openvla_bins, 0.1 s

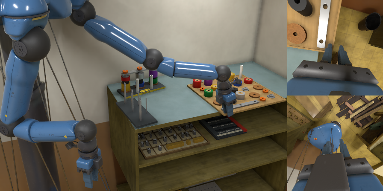R -193 318 1191, 1 89 46, -35 43 -83, 30. L 410 80 1556, 26 80 53, 38 42 -82, 23. Base. Camera 808, -1 -89 -46

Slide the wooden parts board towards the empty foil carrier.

128 128 128 128 128 128 82 127 129 125 128 128 128 59 128 128 128
